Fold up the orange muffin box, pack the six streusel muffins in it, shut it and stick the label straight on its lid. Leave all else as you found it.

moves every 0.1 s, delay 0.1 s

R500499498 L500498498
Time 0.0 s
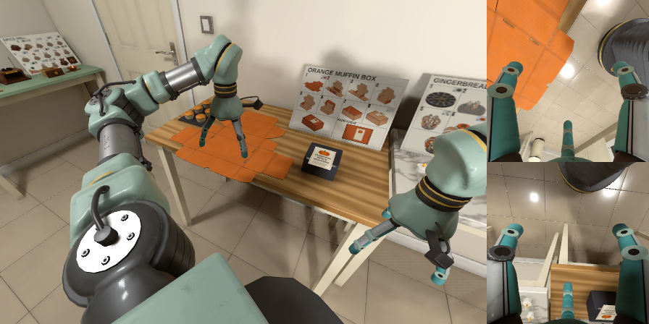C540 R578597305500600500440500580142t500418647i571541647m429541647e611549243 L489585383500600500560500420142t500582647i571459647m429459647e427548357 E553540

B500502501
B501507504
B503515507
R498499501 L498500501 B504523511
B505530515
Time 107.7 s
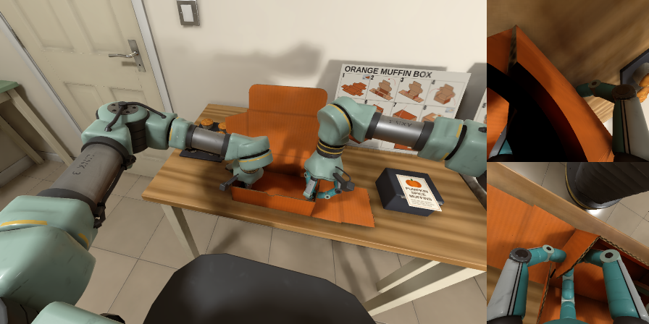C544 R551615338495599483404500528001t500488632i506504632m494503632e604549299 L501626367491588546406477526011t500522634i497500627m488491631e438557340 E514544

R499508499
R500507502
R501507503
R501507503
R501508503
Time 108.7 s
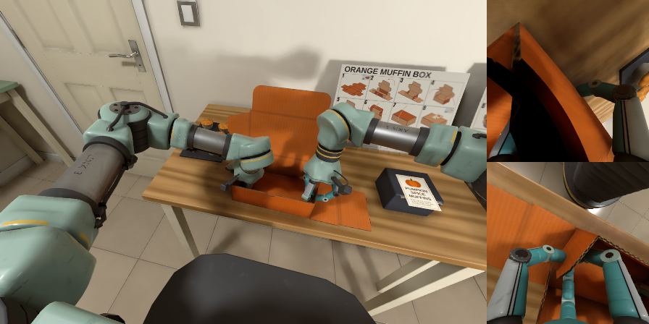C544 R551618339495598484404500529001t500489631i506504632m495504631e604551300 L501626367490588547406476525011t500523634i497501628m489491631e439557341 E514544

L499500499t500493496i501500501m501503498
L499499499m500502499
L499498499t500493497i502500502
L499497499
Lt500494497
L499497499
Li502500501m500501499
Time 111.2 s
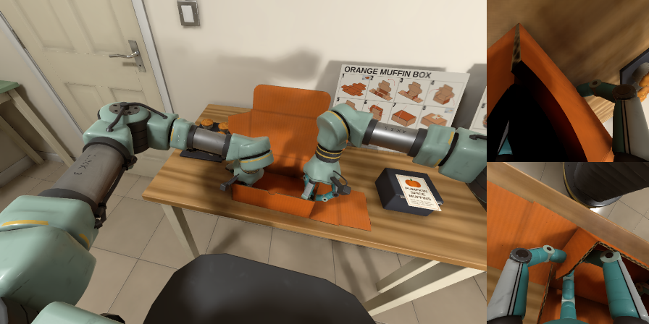C544 R551619340495599484405500530001t500489632i505505632m495504631e603552300 L501626367491588546406477526010t500523634i498501628m488493630e439557341 E514544

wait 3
L497512502
L497512504t500492497i500500501
L497513505i501500501m501501500
L497516506t500493497
Ri484489484 L497518506
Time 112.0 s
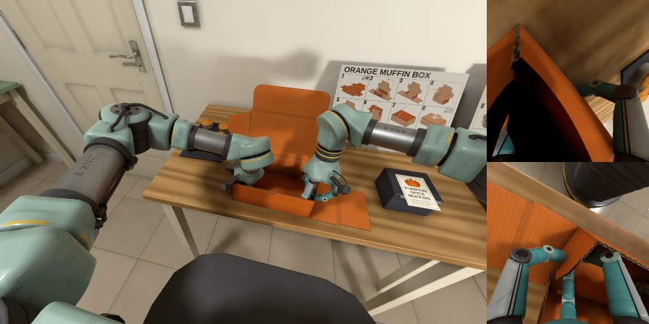C544 R551619340495599484405500530001t500489632i505505632m495504631e603552301 L502626368490588546406476526011t500523633i498501628m487493631e439558341 E514544

L496520506m501500499
L496520505
Rt500512493
hold
hold
hold
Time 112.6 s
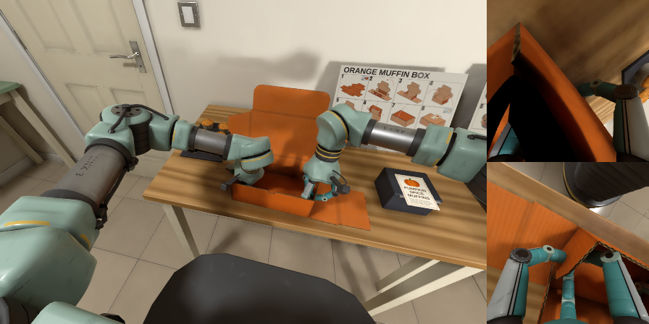C544 R551619341495599484405500530001t500489632i505505632m495504631e603552302 L502627369490588546406476526012t500524633i497502626m487493630e439558342 E514544

L496517505503504496500i504498504m501501500
L496516504505504495500t500493498i510494505m500500501
L496515504506504495500t500494499i516491506m498499502
L496515504506504495500i518489506
Lt500493499i520488508
Rt500511493 L496516503t500492498i521487510
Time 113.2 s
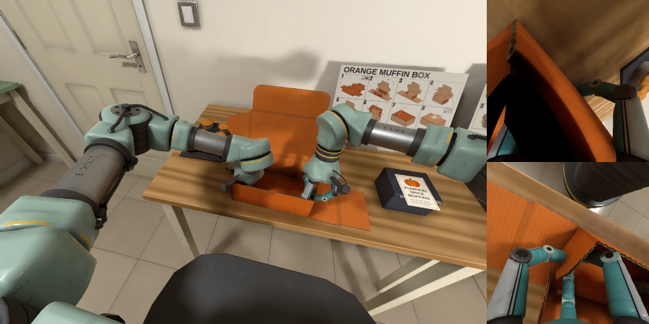C544 R551619340495598483405500530001t500489632i505505632m495504631e603552301 L502626369491587548406476526011t500523634i501500624m486492632e439558341 E514544

Lt500491497i523486512
Ri483489483 Lt500490496i525484513
Lt500489495i527483513
Li530481514
Lt500488494i532480514
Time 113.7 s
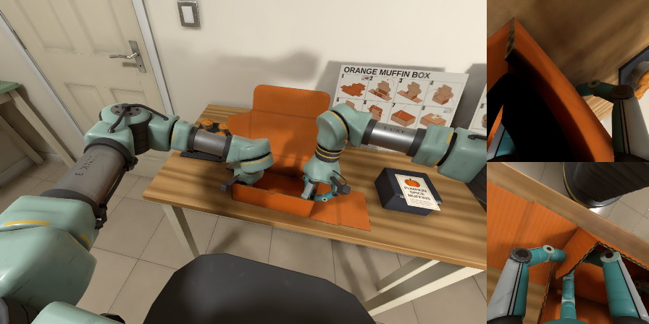C544 R551619340495598483405500530001t500489632i505505632m495504631e603552301 L502626369491586550406476524013t500522635i504498625m486492632e439558342 E514544

Lt500488493i534479514
Li536478514
Lt500487492i538476514
Li540475515
Lt500486491i540475515
Lt500490494i524485513
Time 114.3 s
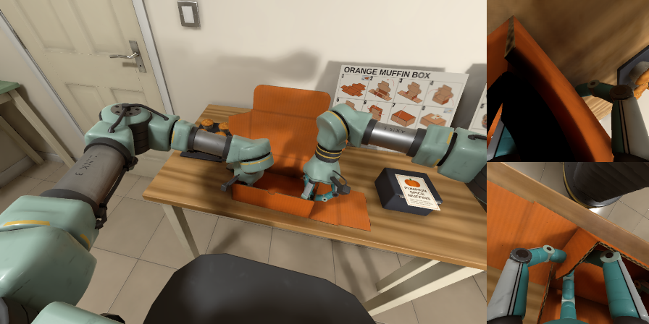C544 R551619340495598483405500530001t500489632i505505632m495504631e603552301 L502626369491586550406476523013t500521635i506497626m486492632e439558342 E514544

Rt500511494 L497517502503508494500t500492495i509494507m503502499e481514496
L497516504506508491500i505497505m504503498e478510496
L497516506508508489500i505496505e478502497
Ri483488482 L496516508510508487500e479497497
Lm501500499e479500497
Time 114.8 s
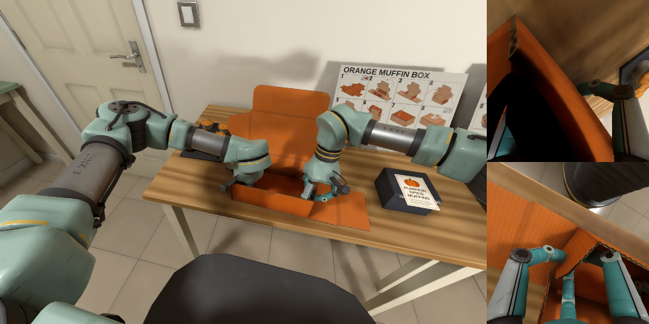C544 R551619340494598483405500530001t500489632i505505632m495504631e603552301 L502625369494586551405479525012t500523636i506500625m489494631e438554342 E514544

hold
hold
hold
hold
L494517505505507493500t500487493i502496503m502501499
L494515504502506496500t500482489i496499499m508505494
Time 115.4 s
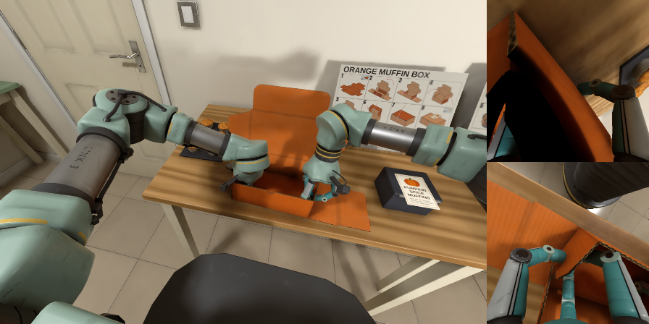C544 R551619340494598483405500530001t500489632i505505632m495504631e603552302 L502625370495585552405480525012t500524637i507499626m490494630e439550342 E514544

L494515503501506498500t500477484i490503493m514508488
L494513503501506499500t500476484i491503494
L495513502501506498500
Lm510507493
hold
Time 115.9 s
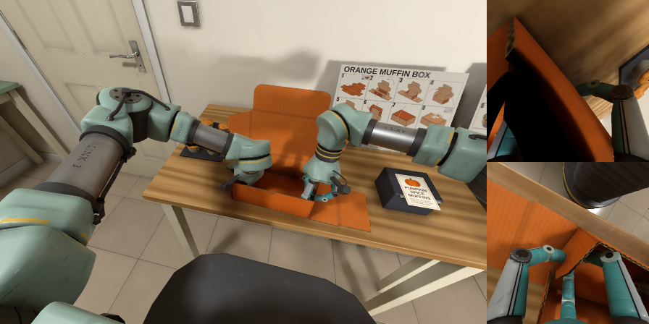C544 R551619340494598483405500530001t500489632i505505632m495504631e603552301 L502625369492586550406476525006t500521636i503501624m494495626e441550342 E514544

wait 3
Ri483488481
hold
hold
L496515503t500481487i495500498m507505496
L496517503t500483489i498499500m505504498
L496519503t500485490i499498501m503503499
L495521503t500486491i501497502m502502500
Lm501502501
Rt500510495 L495521503t500487492i503496503m501501501
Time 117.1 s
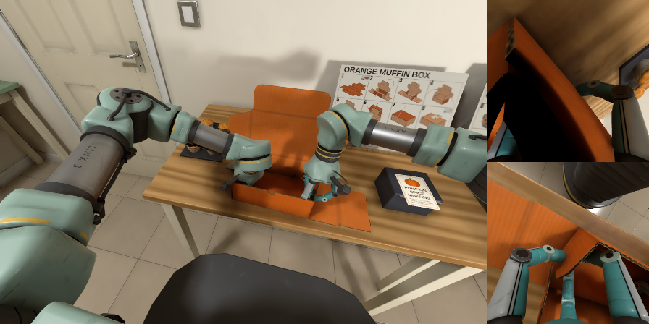C544 R551619340494598483405500530001t500489632i505505632m495504631e603552301 L502626370492586550406476526007t500522636i503501624m493495627e441550342 E514544

Ri482488481 Lm501501501
Li504495504
Lt500488493m501502499
hold
Li505495505
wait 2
R500501499t500505498i490493491m508495494 L496516503500504496500
R500498498500500500500t500500499i499500500m501500500 L497513502498504496500
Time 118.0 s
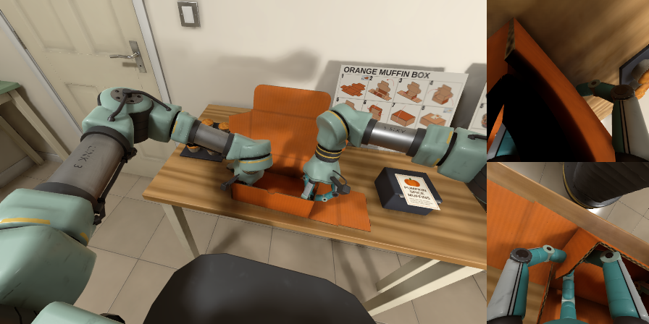C544 R551619340494598483405500530001t500489632i505505632m495504631e603552302 L502626370491586550407476526007t500522635i502501623m492494629e441550342 E514544

R500496500t500498500i501501500m499501500 L497510502
R500494502501500500500t500497500i503501500m498501500 L497507502
R501492507504500499500t500496500i503501499m497502499
R501491511508500498500t500492500i508504500m492505500
R503491514514500496500t500485501i516508500m484509501
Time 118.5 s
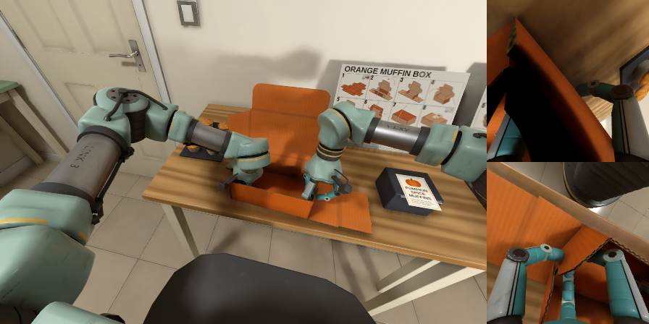C544 R551617340495599485405500530008t500485632i509506632m492505631e604551300 L501626369493587549406478527007t500521635i503500623m492494629e440550341 E514544

R504492515519500494500t500488501
R505493515522500493500t500493501m490505501
R505495515523500492500t500499500
R505498515524500492500
R505500515524500492500
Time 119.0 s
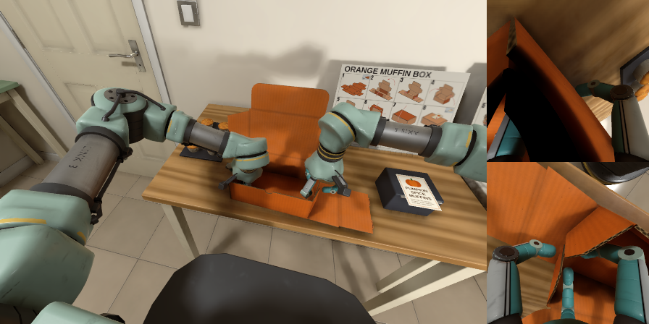C544 R554615346503599510405500530039t500472633i524514632m477514633e606548298 L501625369494587549406478528007t500521635i503500623m492494629e439550341 E514544

R504501513524500493500
R503501511522500493500
R501501508e500500500
R500500504509500497500
hold
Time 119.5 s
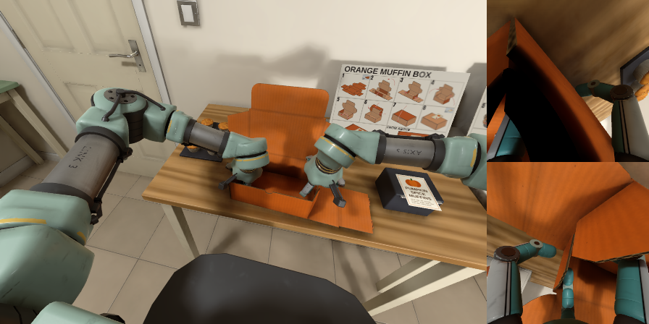C544 R555616352512592537405500530039t500472633i524514632m476514633e609549296 L501626369494587549406478528007t500521635i503500623m492494629e439550341 E514544

hold
R500500500500500500500
hold
Rt500506500i497498501m504498500
Rt500507500m504497500
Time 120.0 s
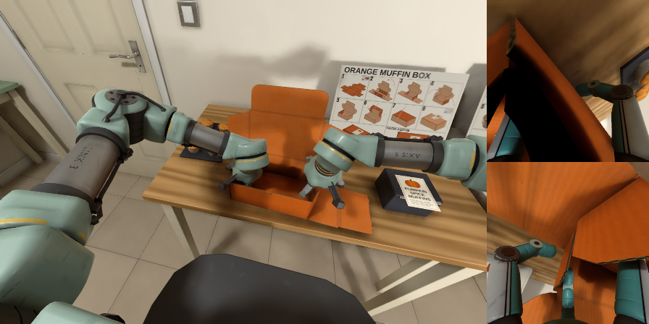C544 R555616352512591539405500530038t500474633i524514632m477514633e609549296 L501626369494587549406478528007t500521635i503500623m492494629e439551341 E514544

Ri496497500m504497500
Rt500503500i495497500m504497500
Rt500502500i495497500m505498500
Rt500503500i496497500m505498500
Rt500503500i495497500m505498500
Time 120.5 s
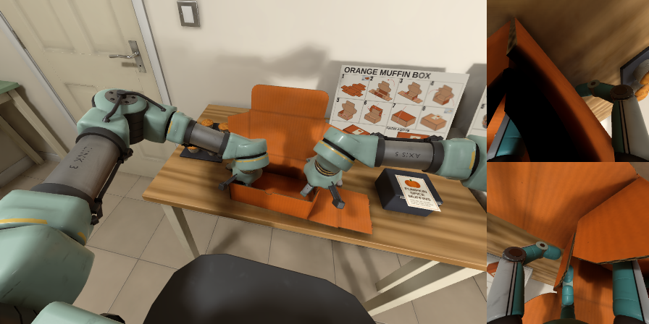C544 R556616352512591539405500530023t500480633i517510633m484510633e609549296 L501626369495587549406478528007t500521635i503500623m492494629e439551341 E514544

Rt500504500i495497500m504497500
Rt500504500i495498500m504497500
Rt500505500i495497500m504497500
Rt500505500i495497500m505497500
Rt500505500i495497500m505497500
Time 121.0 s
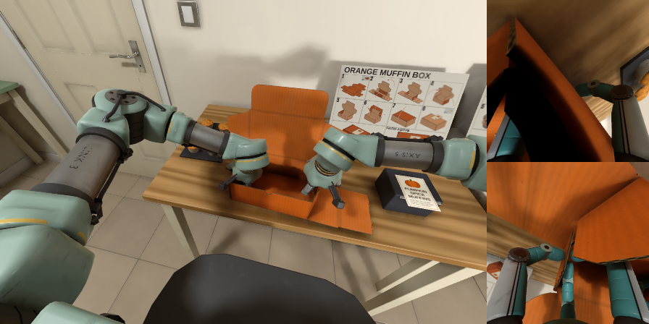C544 R556616352512591539405500530009t500487633i510506633m489506633e609549296 L501626369494587549406478528007t500521635i503500623m492494629e439551341 E514544

Rt500499499i495497499m505497499
Ri495497500m505496499
Rt500504498i497499498m503497497 L499508500500502499500
Rt500510495i493496493m508494492
Rt500514492i488493488m513492487
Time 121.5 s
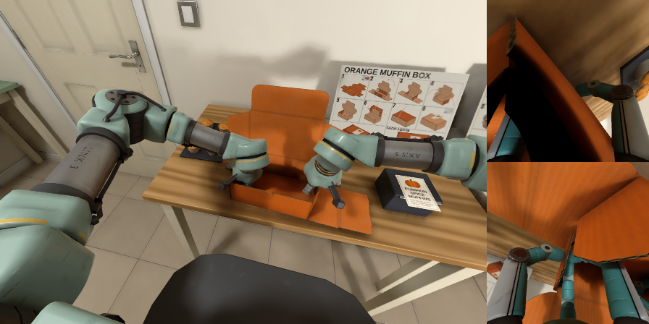C544 R556616352512591539405500530003t500487633i506503633m493505633e609549296 L501626369494587549407478528007t500521635i503500623m492494629e439551341 E514544

Rt500513491i486492486m515490486
Ri486491487
R498499501
R496499502
hold
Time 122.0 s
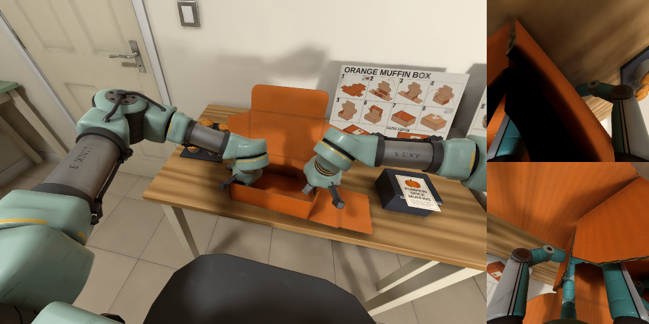C544 R555616352512591539405500530001t500489632i506504632m494505632e608549297 L501626369495587549407478528007t500521635i503500623m492494629e439551341 E514544

hold
hold
hold
R499502500
R498504500
R498507499
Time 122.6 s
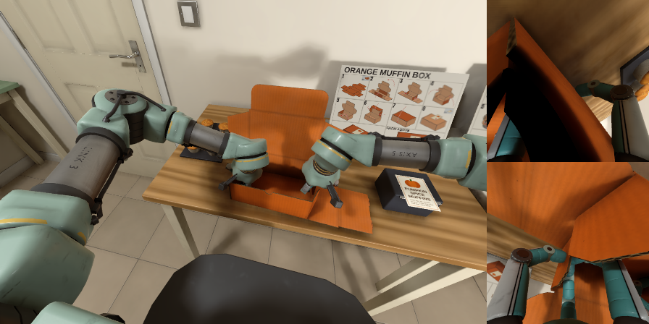C544 R554616353512591539405500530001t500489632i505504632m494505632e608549297 L501626369495587549407478528007t500521635i503500623m492494629e439551341 E514544

R498508498t500512492
R498509497
R497508497
R497506498
hold
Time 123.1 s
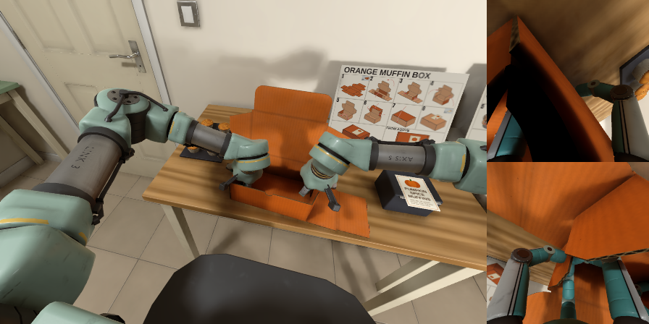C544 R553619352512591539405500530000t500490632i505505632m494505632e607551298 L501626369493587549407477527007t500521635i503500623m492494629e440550341 E514544

hold
hold
R500505500
R500507500
R500509500
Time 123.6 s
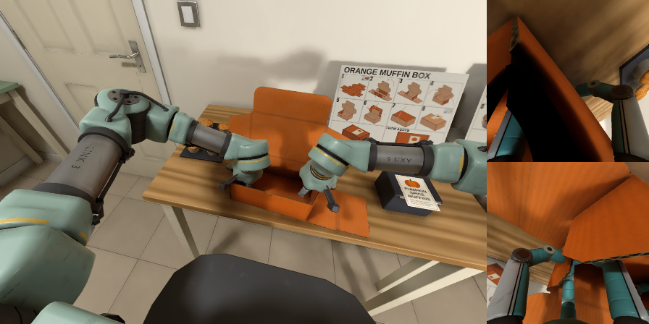C544 R553619352512591539405500530000t500490632i505505632m494505632e607551298 L501626369493587549407477528007t500521635i503500623m492494629e440550341 E514544

R500510500
hold
hold
hold
L498510500500505497500t500490494i505495506m500501499
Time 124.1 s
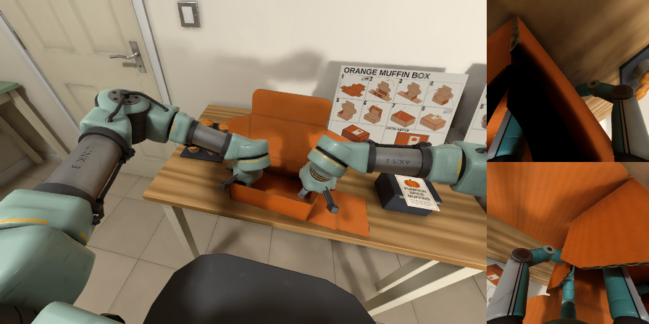C544 R553620352512591540405500530000t500490632i505505631m494505632e607552298 L502626370493587549407477527007t500521635i503500623m492494629e440551342 E514544

L497512501501508497500m499501500
L497515501502508497500t500491495i506495507
L496517502502507496500i507494507
L496519502t500491495m499500501
L496520502
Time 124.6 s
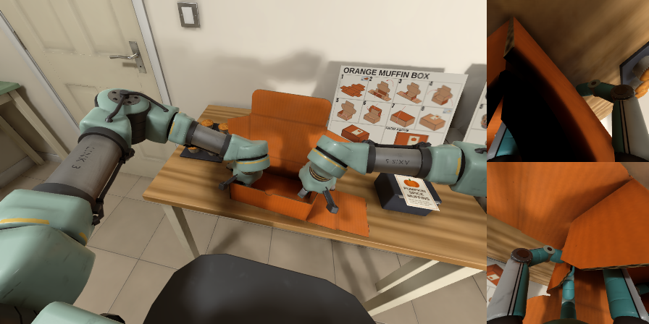C544 R553620353512591540405500530000t500490632i505505631m494505632e607552299 L502627370494586550408476530008t500522635i503500624m490494630e440551342 E514544

hold
L496520503
hold
hold
hold
